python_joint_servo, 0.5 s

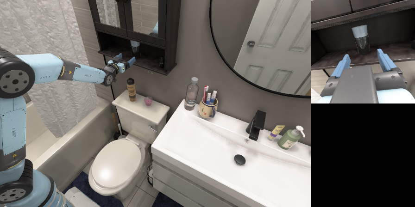R joints 31 20 32 114 -8 -40 -4, 931 -34 41, 100 7 0, 7 -100 0, 84. Camera 220 -654 566, 61 36 -70, 51 -86 0
arm.servo_j([0.547, 0.348, 0.551, 1.987, -0.142, -0.702, -0.069])
arm.gripper.move(0.084)

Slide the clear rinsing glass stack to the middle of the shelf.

arm.servo_j([0.577, 0.292, 0.556, 2.062, -0.165, -0.727, -0.027])
